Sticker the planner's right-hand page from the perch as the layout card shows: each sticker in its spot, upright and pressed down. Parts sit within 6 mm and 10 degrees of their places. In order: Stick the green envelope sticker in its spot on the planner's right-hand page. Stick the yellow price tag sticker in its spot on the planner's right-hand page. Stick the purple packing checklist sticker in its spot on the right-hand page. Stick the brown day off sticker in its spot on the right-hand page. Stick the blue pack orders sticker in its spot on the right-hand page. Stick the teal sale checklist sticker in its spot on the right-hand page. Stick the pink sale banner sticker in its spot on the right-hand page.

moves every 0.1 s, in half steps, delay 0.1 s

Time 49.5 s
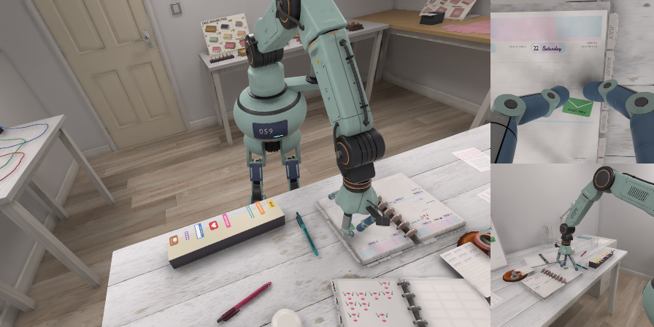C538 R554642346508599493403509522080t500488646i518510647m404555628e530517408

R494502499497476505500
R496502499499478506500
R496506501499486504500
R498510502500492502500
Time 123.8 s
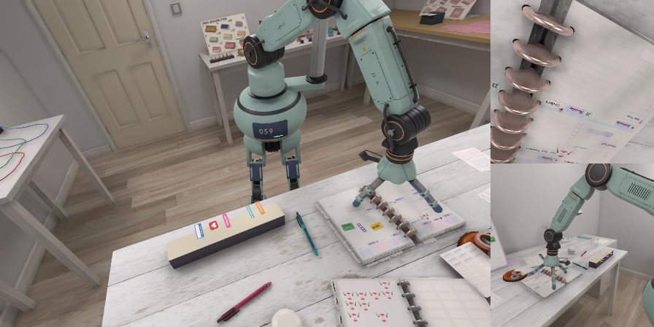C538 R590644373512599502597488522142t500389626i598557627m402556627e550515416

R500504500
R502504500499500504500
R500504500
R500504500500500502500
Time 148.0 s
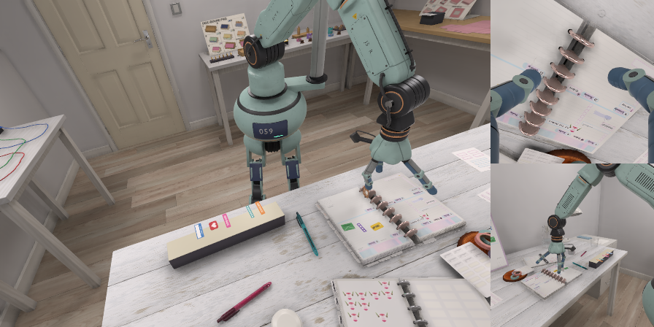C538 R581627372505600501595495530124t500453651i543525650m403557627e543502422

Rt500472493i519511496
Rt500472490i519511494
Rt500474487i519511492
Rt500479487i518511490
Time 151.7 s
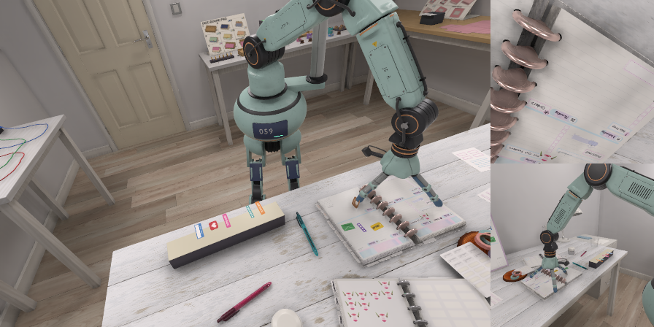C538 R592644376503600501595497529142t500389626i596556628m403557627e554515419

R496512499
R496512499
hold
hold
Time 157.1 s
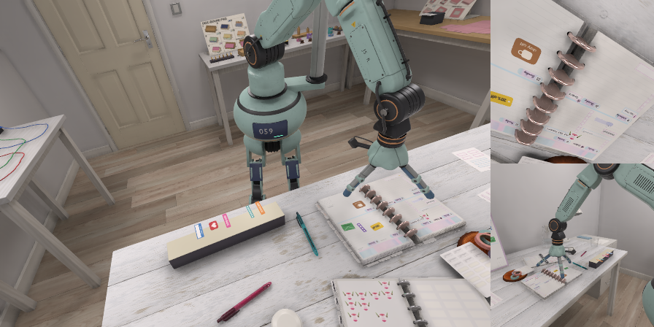C538 R580631373507600502595493530142t500388627i596556628m402557627e544504420

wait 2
Rt500511509i490494510
Rt500525518i484491513
Rt500518513i483490513
Rt500521512i482489511
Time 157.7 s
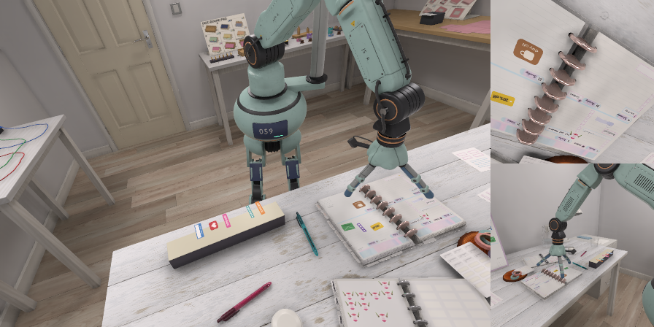C538 R580631373507600502595493530142t500399636i589551635m402557627e544504420

Rt500528512i481489510
Rt500528511i481489508
Rt500529508i480489506
Rt500530504i480489504
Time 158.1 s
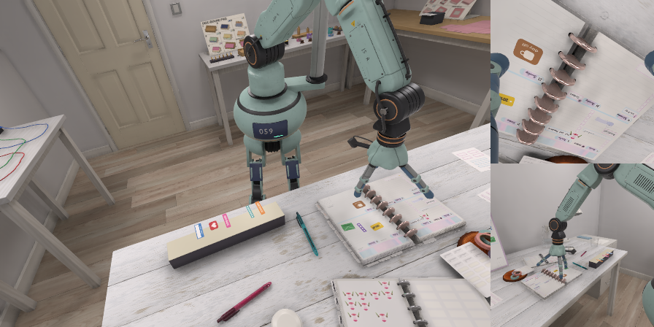C538 R580631373507600502595493530142t500432652i566538648m402557627e544504420

Rt500525502i480489502
Rt500517500i480488501
Rt500512499i481488499
Rt500509498i481489497
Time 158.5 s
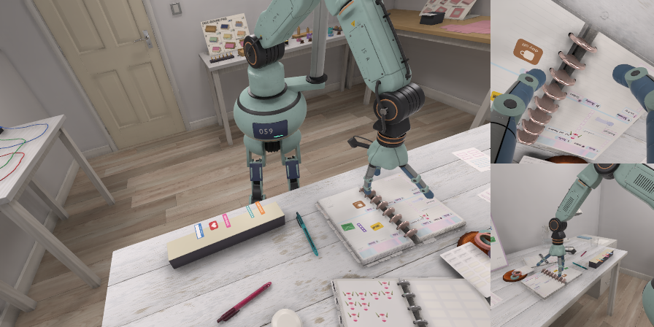C538 R580631373506600502595493530116t500464656i542524652m402557627e544504420

R498498500t500508498i485491497
R482488498494508501500t500508498i488494496
R462476498489516502500t500509497i493496497
R437466498483526502500t500509496
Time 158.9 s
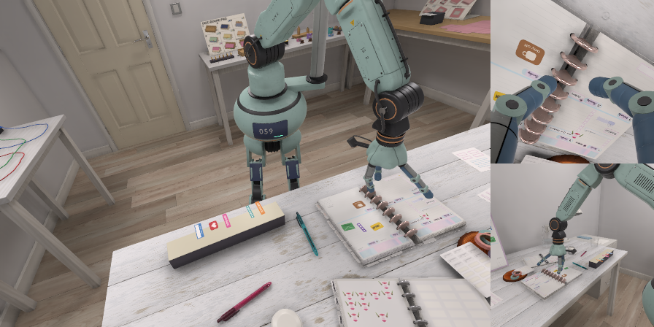C538 R579630372506600500596494527093t500475654i522513649m402557627e543502421

R417462496479534502500t500508495
R399464494480540500500t500507495
R387472494480546498500
R383484493481548494500
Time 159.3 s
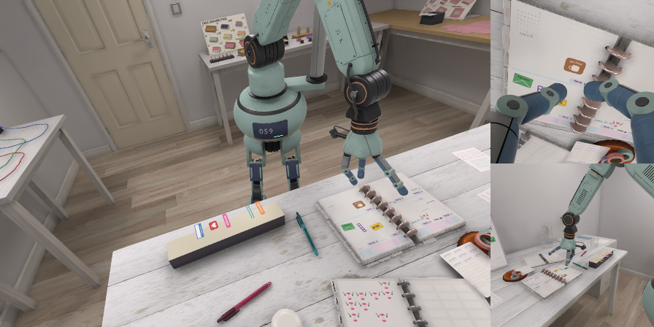C538 R561622371504599484600496504082t500486648i518511647m403557627e533491427

R381494492482548490500
R379498492484550488500
R381500492487550485500
R387500492487548483500
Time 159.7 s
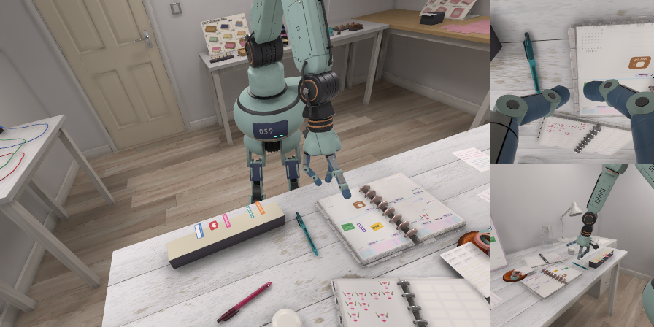C538 R535620369503595470594487469081t500488647i518511647m402557627e520485431

R393500491490546481500
R392498489488546481500
R386496489489548477500
R384496489490550473500
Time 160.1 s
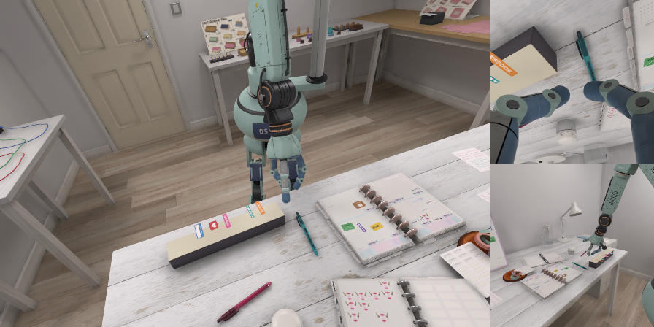C538 R511620367505592460574470440081t500488647i518511647m402557627e508484431

R383498491488550471500
R383500491488548471500
R383500491486546468500
R385502491487544464500
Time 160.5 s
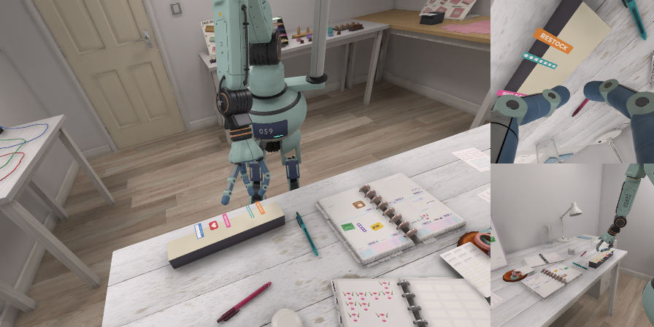C538 R485620365508586450540451422081t500488647i518511647m402557627e493486430

R387504492489540465500
R393512491491536465500
R397520492492532463500
R410528492493526466500
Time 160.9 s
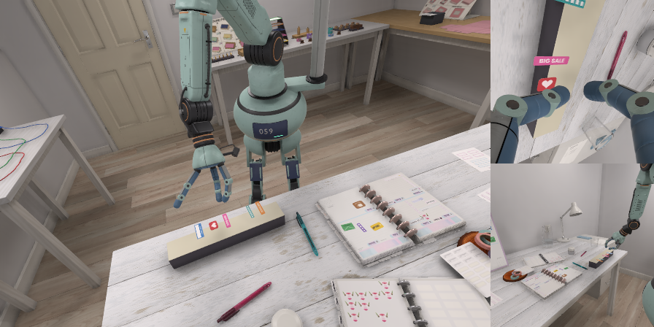C538 R461621363514579440500440420081t500488647i518511647m402557627e476493430

R420536493495522468500
R440536495498516473500
R460528497498510481500
R478518497498506489500
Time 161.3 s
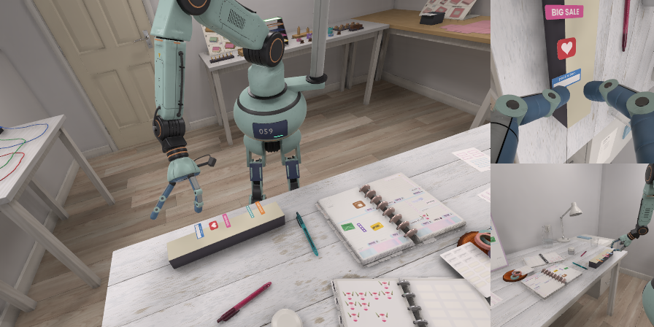C538 R444628362523572435473441424081t500488647i518511647m402557627e461505428

hold
hold
hold
hold
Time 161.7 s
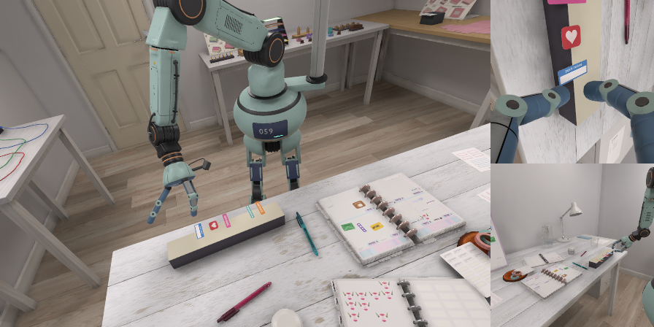C538 R441630362525571434468442425081t500488647i518511647m402557627e458508428

R500520498
R501540496
R501544496
R501536496
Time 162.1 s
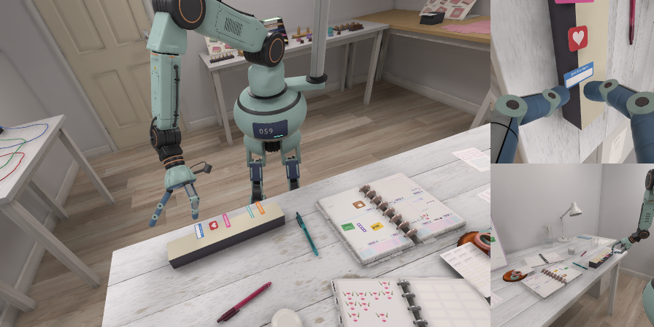C538 R441634361525571434468442425081t500488647i518511647m402557627e457512426

R504524493
R505512489
R505502485
R505496485
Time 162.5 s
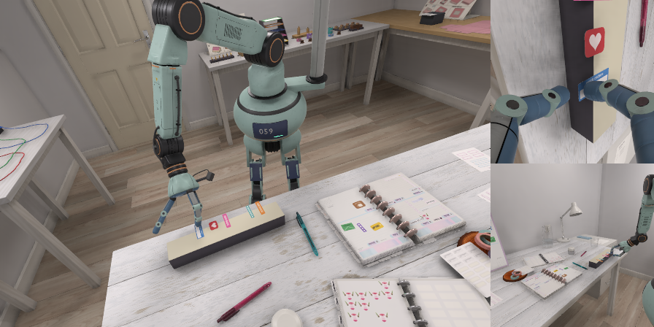C538 R442640360525571434468441425081t500488647i518511647m402557627e456517424

R504490491498500500500
R502486498496500499500
R502484502496500499500
R502486500496500499500
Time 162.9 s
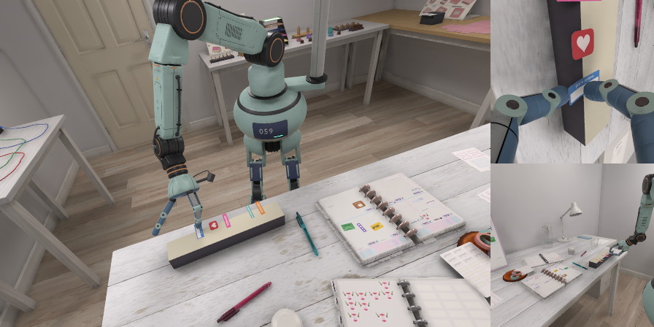C538 R443638358525570433468441426081t500488647i518511647m402557627e457516424

R500492500
hold
hold
hold
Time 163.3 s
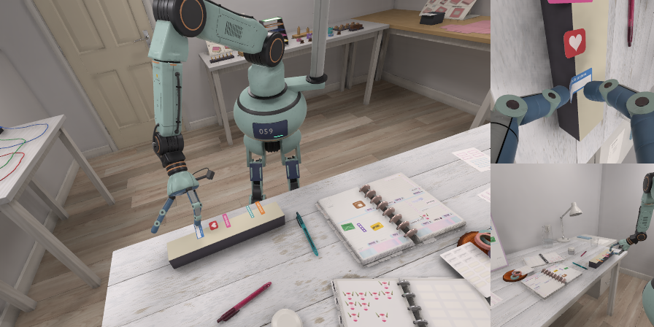C538 R443636358525569432468439427081t500488647i518511647m402557627e457514424

Rt500504500i492495501
hold
Ri490495500
Ri493496499
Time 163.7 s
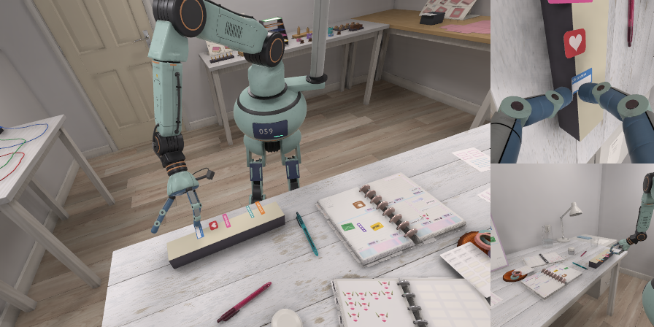C538 R443636358525569432468439427074t500492647i512507648m402557627e457515424

hold
Ri498499499
Ri498499498
Ri497498497
Rt500500499i497498496
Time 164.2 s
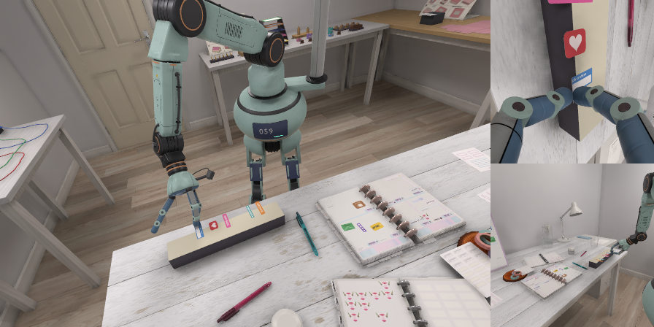C538 R443636358525569432468439427070t500492647i508505647m402557627e457515424

Ri497497497
hold
Ri498497500
R502498498i498497501
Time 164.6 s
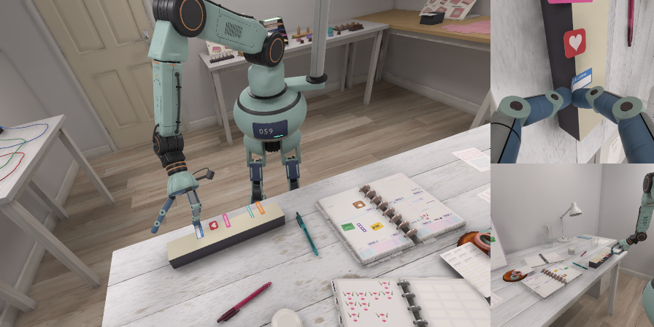C538 R443636358525569432468439427070t500491646i506504645m402557627e457515424

R503486497t500502500i499498502
R504474493t500503500
R505468487t500505500i500499501
R508466481t500505499i501500500
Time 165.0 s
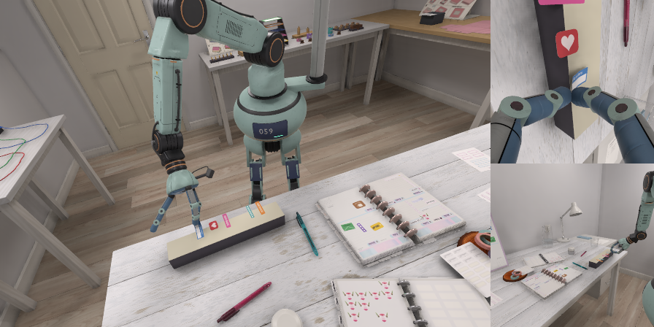C538 R443633357525569432468439427070t500491647i506503648m402557627e458512425

R506462481
R505466487
R502478492
R500492498
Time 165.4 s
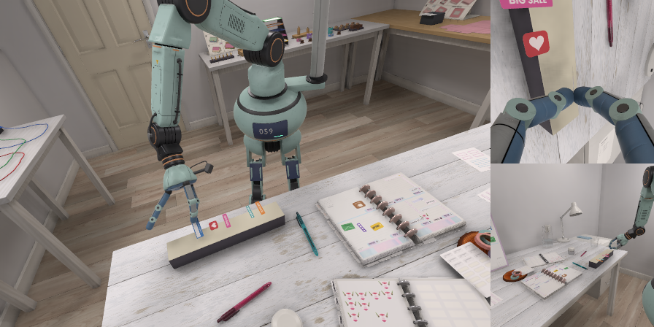C538 R445625353525569432468439427070t500494647i508505648m402557627e462507426

hold
hold
Rt500492500i509505500
Rt500488500i508505500
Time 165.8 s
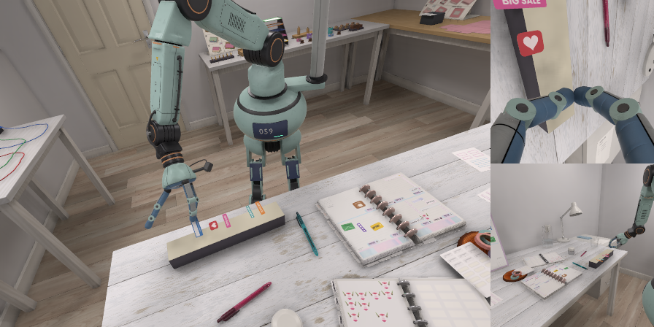C538 R445624353525569432468439427070t500494647i508505648m402557627e462507426

Rt500489499i508505500
Rt500490500
Rt500496501i502501501
Rt500504502i500500501
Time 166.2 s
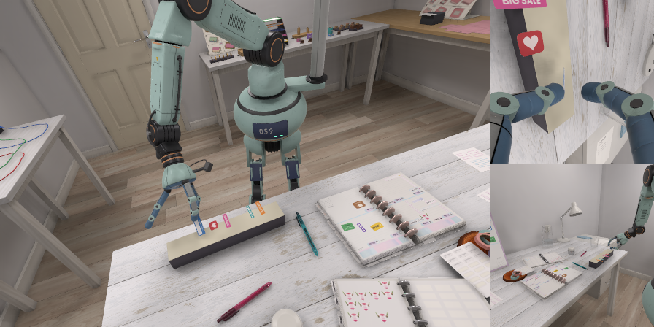C538 R445624353525569432468439427084t500481647i516510648m402557627e462507426

Rt500510502
Rt500510502
Rt500512500
Rt500512497
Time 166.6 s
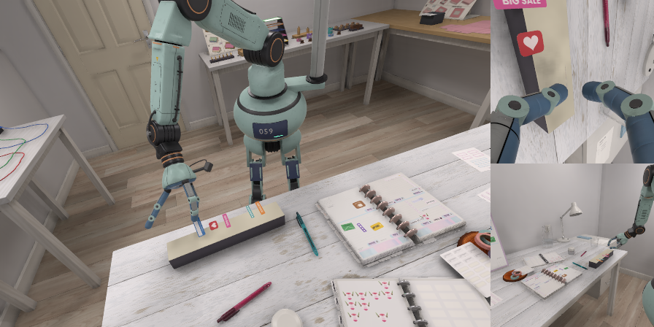C538 R445624353525569432468439427080t500488649i516510649m402557627e462507426

Rt500507495
Rt500493499
Rt500490499
Rt500490499
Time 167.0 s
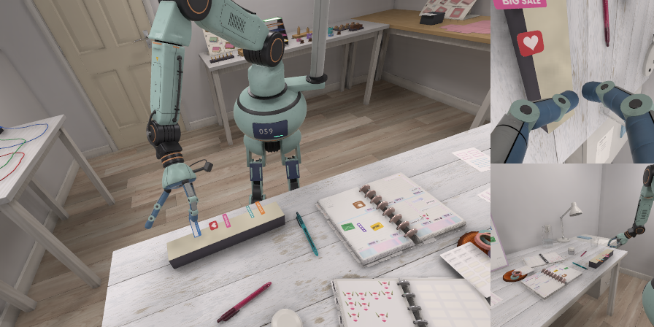C538 R445624353525569432468439427075t500496646i516510649m402557627e462507426

Rt500489499
R504498499t500489501
R523488497506504501500t500493503
R546478494512512503500t500502504
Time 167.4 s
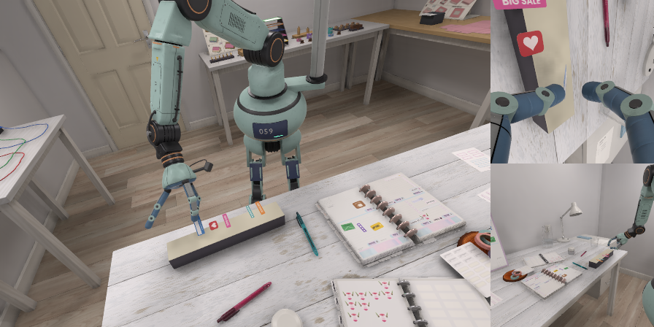C538 R445624353525569432468439427084t500481646i516510649m402557627e462506426

R575472492517518506500t500510502
R598470491521522507500t500510502
R611476490521524505500t500512500
R615486488522526503500t500513497
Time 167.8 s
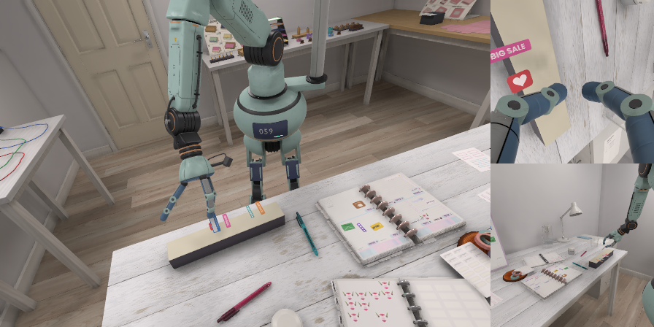C538 R460619351514577438460447425081t500487650i516510649m402557627e477496426

R620494487522528503500t500510494
R620496487520530502500t500494498
R618498487518532500500t500490500
R618500485515534499500t500490499
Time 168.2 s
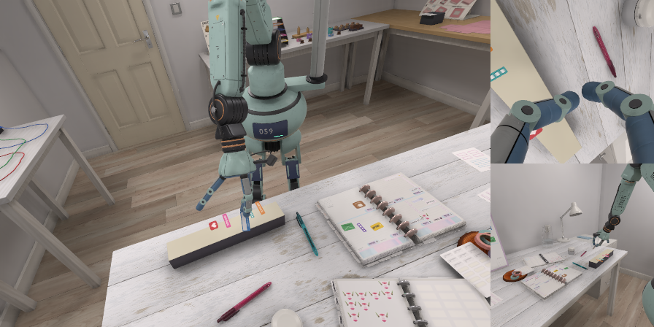C538 R485617349501586449445457428074t500497646i516510649m402557627e497489426

R616502487513536499500t500489499
R615502488511540498500t500488500
R613500488509542498500t500491503
R611500488507544497500t500500505
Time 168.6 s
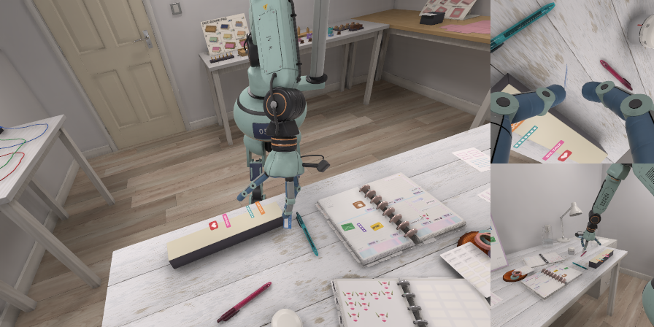C538 R511617346489591459426465443084t500482645i516510649m402557627e513491424

R607502489505544497500t500511502
R605506488504546499500
R597514487504546499500
R591520487503548497500
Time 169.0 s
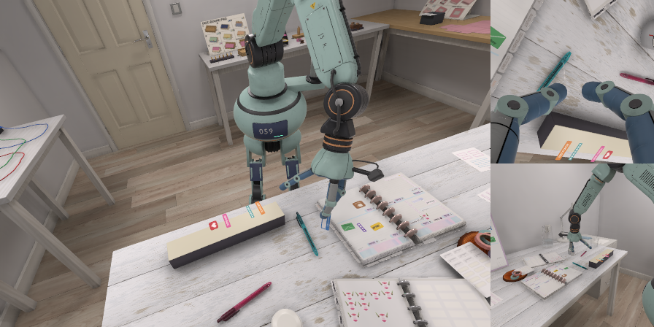C538 R534617343478592469410468470080t500487649i516510649m402557627e528497420

R578528489501548496500
R568534490501548496500
R557538492502544498500
R548538494502540498500
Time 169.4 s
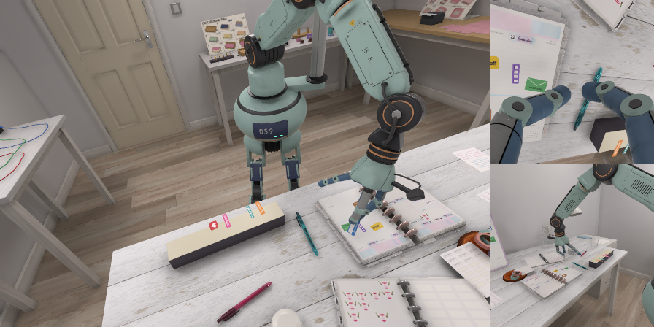C538 R552623341471594481404471504079t500490648i516510649m402557627e540510414

R536534496500532498500
R523524497498522498500
R511512498498510500500
R502504500500504500500
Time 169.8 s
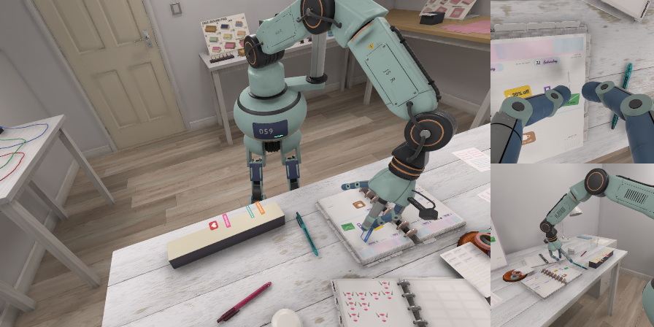C538 R560630341468594489408472527079t500490648i516510649m402557627e546522410

hold
hold
R496512501
R495524505
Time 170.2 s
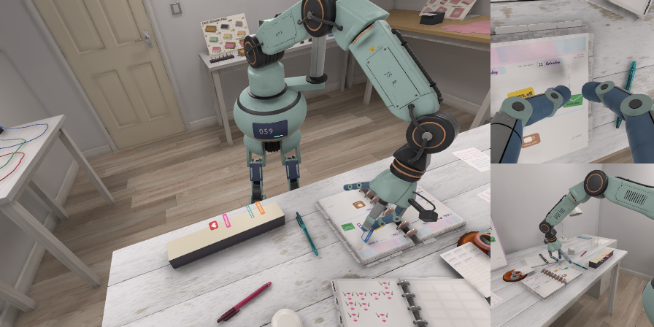C538 R561631341468594490409472529079t500490648i516510649m402557627e546523410

R501526506
R507522506
R507512504
hold
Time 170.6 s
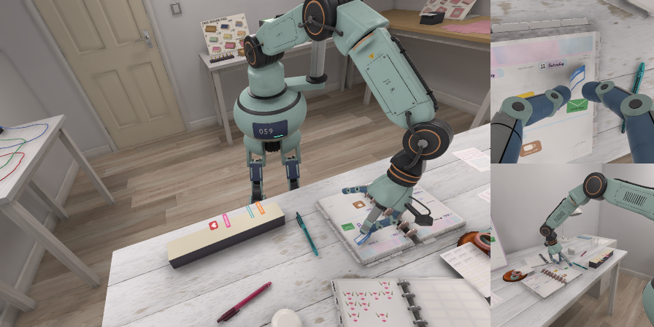C538 R561636342468594490409472529079t500490648i516510649m402557627e547525409

R500500500
hold
hold
hold
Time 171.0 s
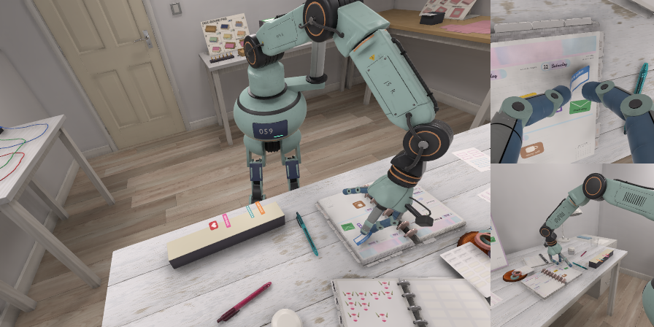C538 R561636342468594490409472529079t500490648i516510649m402557627e547526409

hold
R502508500500498500500
R504514501
R504516501500498500500
